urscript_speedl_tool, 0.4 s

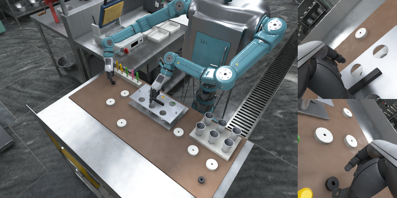R -261 882 1018, 0 100 0, -5 1 -100, 27, tips 15 18 124, 15 76 125, 6 44 74. L 27 827 796, 0 100 0, 63 0 78, 71, tips 15 12 123, 15 -105 124, 6 -44 75. Base. Camera 1798, -2 73 68, 100 2 0

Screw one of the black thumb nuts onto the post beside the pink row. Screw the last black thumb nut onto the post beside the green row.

speedl(in_tool([0.000, 0.000, 0.000, 0.00, 0.00, 0.00]), a=5) # right
rq_move(181) # right
set_thumb([0.000, 0.000, 0.000]) # right
set_index([0.000, 0.000, 0.000]) # right
set_middle([0.000, 0.000, 0.000]) # right
speedl(in_tool([-0.034, -0.018, -0.020, 0.00, 0.00, 0.07]), a=5) # left
rq_move(88) # left
set_thumb([0.000, -0.023, 0.004]) # left
set_index([0.000, 0.014, 0.004]) # left
set_middle([0.000, 0.000, 0.000]) # left
set_base([0.000, 0.000, 0.000])
